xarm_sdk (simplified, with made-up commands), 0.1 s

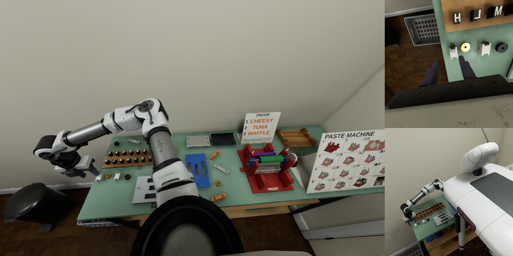R 538 453 71, 1 0 -100, 9 -100 0, 47. Base. Camera 249 -6 657, 68 -5 -73, -8 -100 0
arm.set_servo_cartesian([537.7, 453.1, 70.5, -179.9, -0.4, 5.0])
arm.set_gripper_position(364)
base.move(0.0, 0.0, 0.0)

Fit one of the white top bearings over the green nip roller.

arm.set_servo_cartesian([538.4, 450.0, 63.5, -179.5, -1.0, 4.5])
arm.set_gripper_position(255)
base.move(0.0, -0.1, 0.0)
